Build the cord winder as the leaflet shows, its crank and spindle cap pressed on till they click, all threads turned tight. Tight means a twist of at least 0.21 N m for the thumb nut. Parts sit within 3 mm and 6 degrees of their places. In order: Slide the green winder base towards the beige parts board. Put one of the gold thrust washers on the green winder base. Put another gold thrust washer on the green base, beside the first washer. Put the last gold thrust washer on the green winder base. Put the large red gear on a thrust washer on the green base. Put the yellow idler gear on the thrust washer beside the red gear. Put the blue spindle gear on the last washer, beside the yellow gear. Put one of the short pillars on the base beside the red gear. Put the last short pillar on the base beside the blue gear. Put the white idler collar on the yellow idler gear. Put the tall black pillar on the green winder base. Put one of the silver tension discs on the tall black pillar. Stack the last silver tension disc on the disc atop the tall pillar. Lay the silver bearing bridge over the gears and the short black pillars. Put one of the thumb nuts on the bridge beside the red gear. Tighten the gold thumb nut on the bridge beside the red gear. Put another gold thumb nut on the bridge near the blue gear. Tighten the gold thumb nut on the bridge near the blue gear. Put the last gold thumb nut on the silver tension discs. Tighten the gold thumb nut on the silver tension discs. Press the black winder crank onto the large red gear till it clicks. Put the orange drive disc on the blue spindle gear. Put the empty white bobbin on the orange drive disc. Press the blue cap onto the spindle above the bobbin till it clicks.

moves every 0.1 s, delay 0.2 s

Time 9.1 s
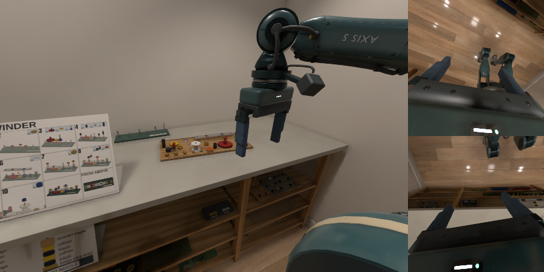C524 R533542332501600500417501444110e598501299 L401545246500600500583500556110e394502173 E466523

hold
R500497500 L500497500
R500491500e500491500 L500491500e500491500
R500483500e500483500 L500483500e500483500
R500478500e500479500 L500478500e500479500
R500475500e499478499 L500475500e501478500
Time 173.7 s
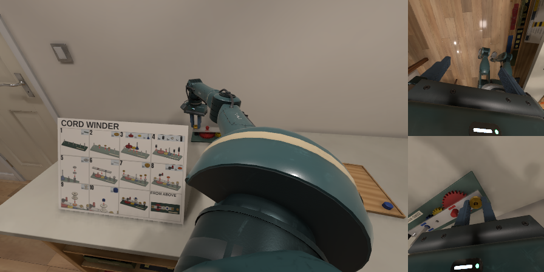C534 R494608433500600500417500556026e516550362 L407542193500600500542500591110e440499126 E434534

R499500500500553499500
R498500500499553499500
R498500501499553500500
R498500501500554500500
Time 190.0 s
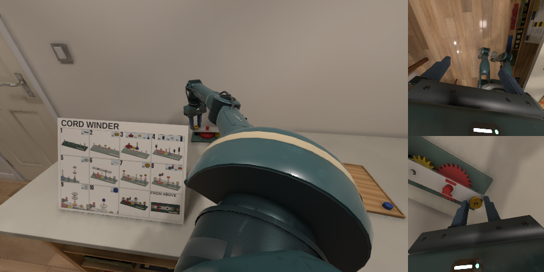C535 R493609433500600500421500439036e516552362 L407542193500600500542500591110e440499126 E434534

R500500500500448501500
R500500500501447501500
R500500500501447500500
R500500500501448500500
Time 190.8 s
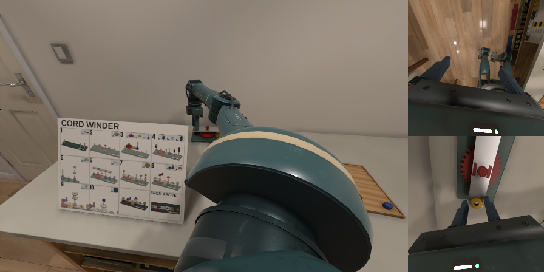C535 R493609433500600500560500420036e517552362 L407542193500600500542500591110e440499126 E434534

R499500500500448500500
R500500500501448501500
R501500501501447501500
R500500501501447501500
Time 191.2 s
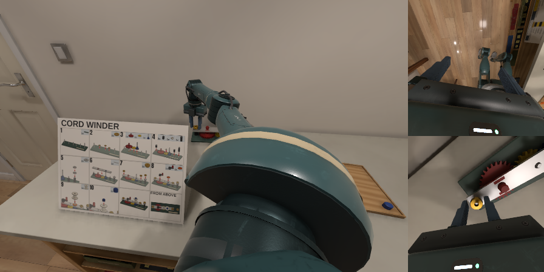C535 R493609433500600500598500479036e517551362 L407542193500600500542500591110e440499126 E434534

R499500500501447501500
R501500500501447500500
R500500500500447500500
R499500500500448500500
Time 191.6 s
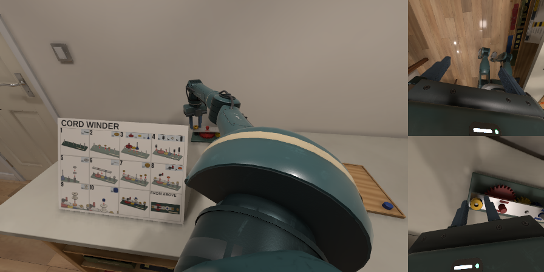C535 R494609433500600500582500557036e517551362 L407542193500600500542500591110e440499126 E434534

R499500500501448501500
R500500500501447501500
R501500500500447501500
R500500500500451500480
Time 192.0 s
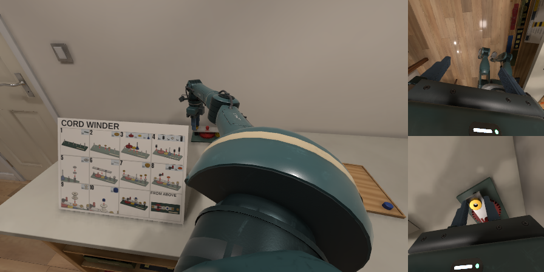C535 R493609433500600500506500600036e516551362 L407542193500600500542500591110e440499126 E434534

R500500500501469500500
R500499500500491500500
R500499502500518500500
R500500502500540500500
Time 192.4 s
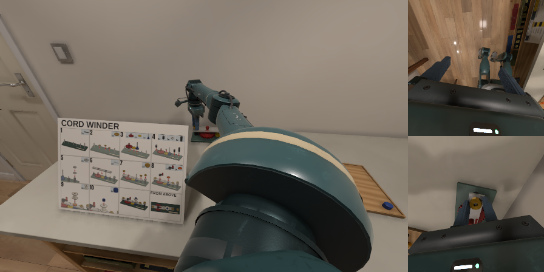C534 R493609433500600500459500591027e516551362 L407542193500600501542500591110e440499126 E434534

R500500502500549500500
R500500501500550499500
R500499501500550499500
R500499501500551500500
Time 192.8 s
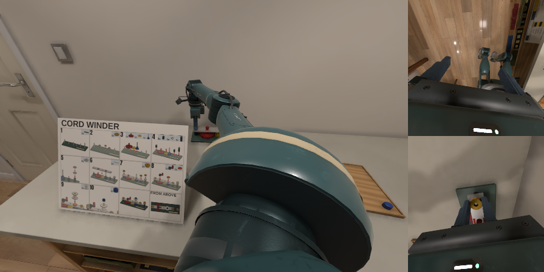C534 R493609433500600500524500597026e516551362 L407542193500600500542500591110e440499126 E434534

R500499501500551500500
R500499501500550500500
R500499501500550500500
R500499501499551500500
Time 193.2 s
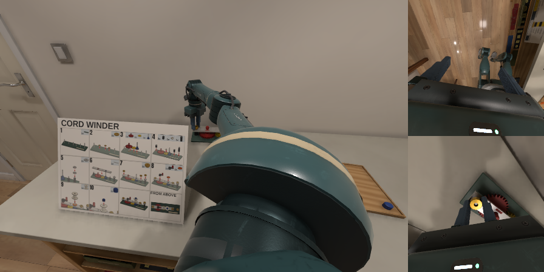C535 R493609433500600500579500561026e517551362 L407542193500600500542500591110e440499126 E434534

R500499501499551499500
R500499501500550499500
R500499501500550499500
R499499501500549500500
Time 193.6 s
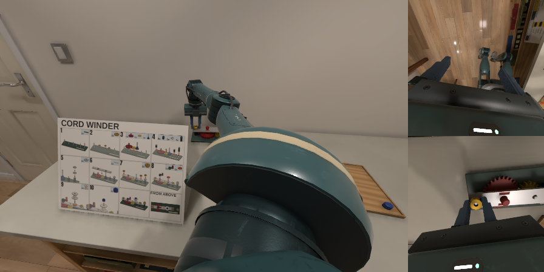C535 R494609433500600500598500481026e516551362 L407542193500600500542500591110e440499126 E434534

R499499501500544500500
R499499501500538499500
R499499501500536499500
R499499501500535500500
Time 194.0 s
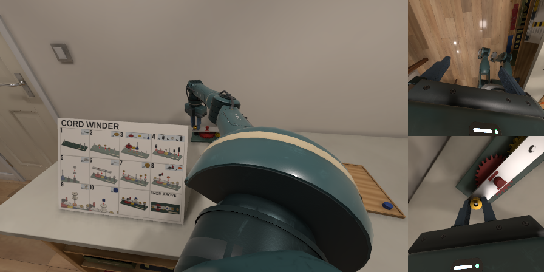C534 R493609433500600500566500425026e516552362 L407542193500600500542500591110e440499126 E434534

R499499501500535500500
R499499501500533500500
R499499501500522500500
hold
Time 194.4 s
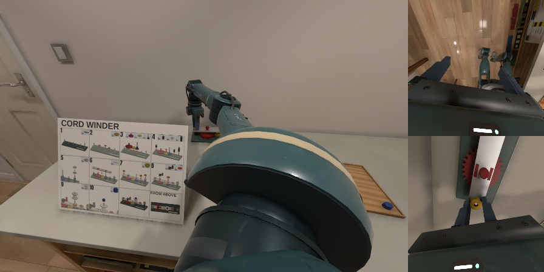C534 R494609433501600500527500404027e517552362 L407542193500600500542500591110e440499126 E434534

hold
R499499501500515501500
R499499501500525500500
R499500501500518500500
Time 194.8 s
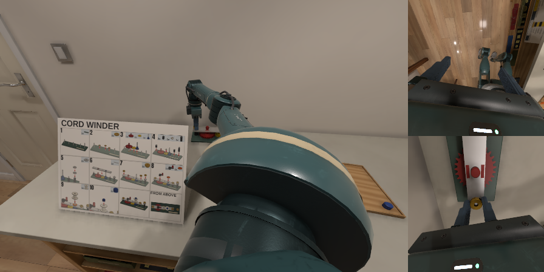C534 R494609433501600500513500401027e517552362 L407542193500600500542500591110e440499126 E434534

hold
hold
R499500501500501500510
hold
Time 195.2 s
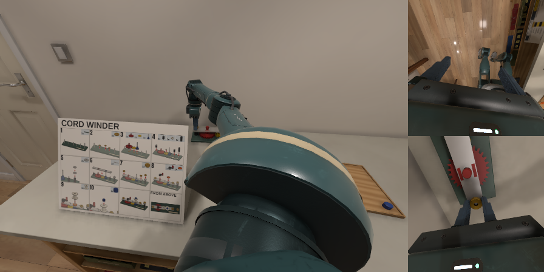C534 R493609433500600500492500400026e516552362 L407542193500600500542500591110e440499126 E434534

hold
hold
hold
hold
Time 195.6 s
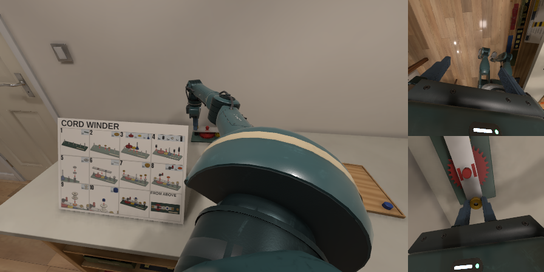C534 R493609433501600500492500400026e516552362 L407542193500600500542500591110e440499126 E434534

R500498500
R500492500
R502485500
R509480497500502500500
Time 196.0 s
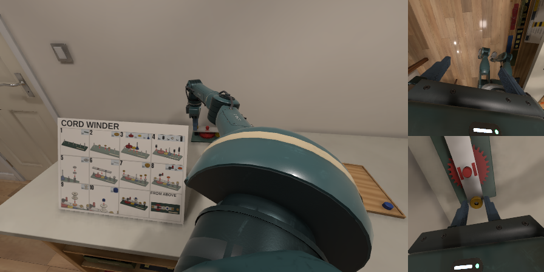C535 R493608433500600500492500400036e516551362 L407542193500600500542500591110e440499126 E434534

R517479493501503499505e536491501
R532486485500506498500
R546495478499508497500
R555500474499509497500
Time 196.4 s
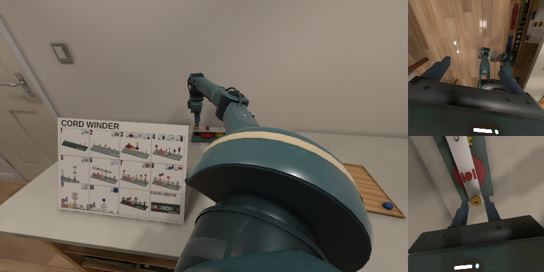C535 R499600431501600500488501401041e531548362 L407542193500600500542500591110e440499126 E434534

R557503472499510497500
R558503472499511497500e552479476
R559503472499511497500e545482475
R559503471498510497500
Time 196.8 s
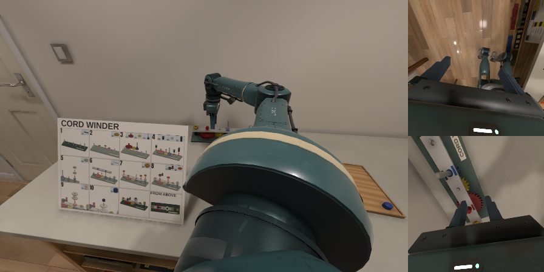C535 R523601419506600499473501404041e557539353 L407542193500600500542500591110e440499126 E434534

R559502471498510497500
R559503472498510496500
R558504472498510496500e527489471
R557504473498510497500e524492471
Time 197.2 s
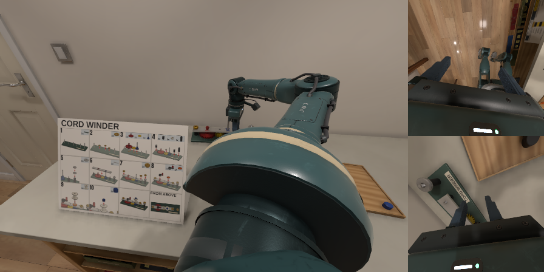C534 R552602403511599495456500410041e573531340 L407542193500600500542500591110e440499126 E434534

R558505473498510497500e521493472
R559505471498510497500e518492473
R558505471498511497500e516494474
R557504472497511497500e513497476
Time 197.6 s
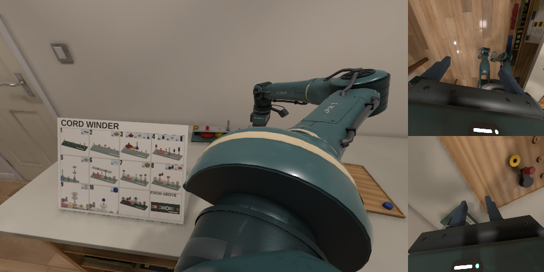C535 R574604392514599491445500417041e583527326 L407542193500600500542500591110e440499126 E434534

R558504472497510497500e511498478
R558504472498510497500e510500480
R558503472498510497500e509502481
R557503472497510497500e507505485
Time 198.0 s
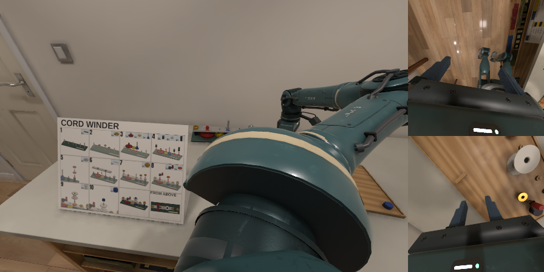C535 R600606378516598485432500427041e589526316 L407542193500600500542500591110e440498126 E434534

R557504472497510497500e506509490
R556504472498510498500e505511493
R553504474498510498500e503513498
R541506479498508498500e502515502
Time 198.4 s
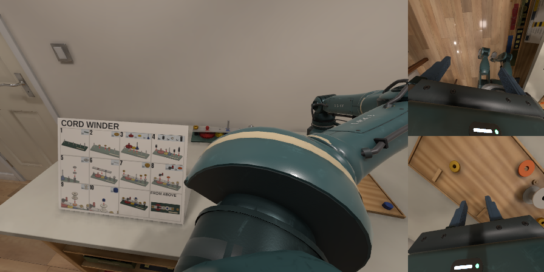C535 R626608365516596478421500439041e592530311 L407542193500600500542500591110e440499126 E434534

R527509486498505498500
R514509494
R504507499
R501504501
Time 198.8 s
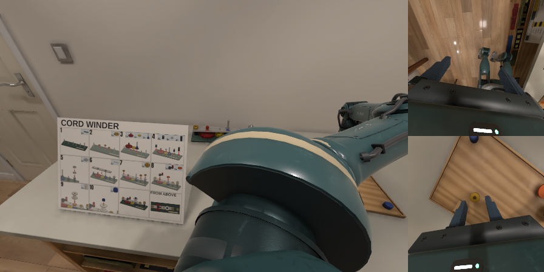C535 R641611356516595474415500447041e592536313 L407542193500600500542499591110e440498126 E434534

hold
hold
R499500500
hold
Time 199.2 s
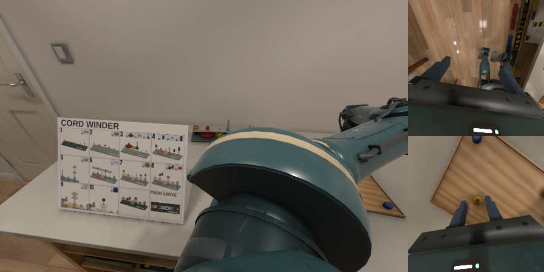C535 R642613356516595474415500447041e592537313 L407542193500600500542500591110e440498126 E434534

hold
hold
R501504499
R501509498
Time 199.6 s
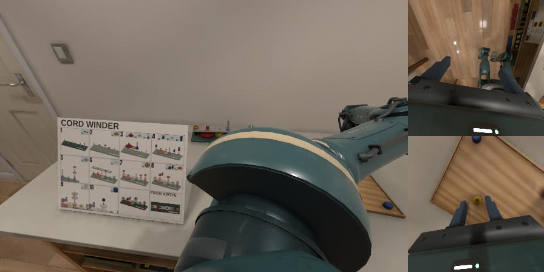C535 R642613356516595474415500447041e592537313 L407542193500600500542500591110e440498126 E434534

R500513498
R500515499500500500493
R501514499
R501510500500500500479
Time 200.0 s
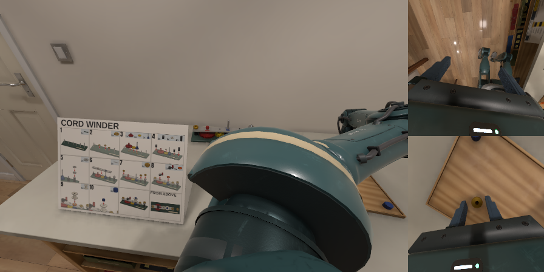C535 R642618355516595474415500447037e592540313 L407542193500600500542500591110e440498126 E434534

hold
R500501500
hold
R500500500
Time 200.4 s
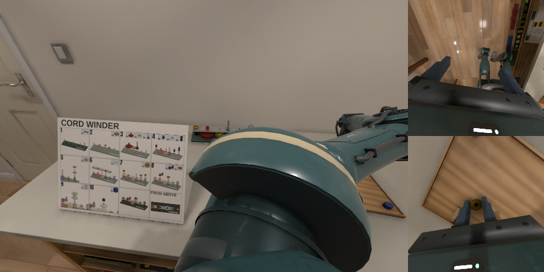C534 R642621355516595474415500447026e592542314 L407542193500600500542500591110e440498126 E434534

R500494500
R499486501
R494478503500497500500
R488476509500493500500
R476479519500487500500
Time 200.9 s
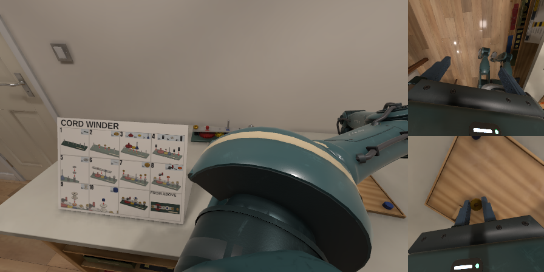C535 R640613357517595474417500444026e592537313 L407542193500600500542500591110e440498126 E434534

R464485528500481500500e497483503
R457489534500476500500e496488507
R454491537500474500500
R452492539500473500500
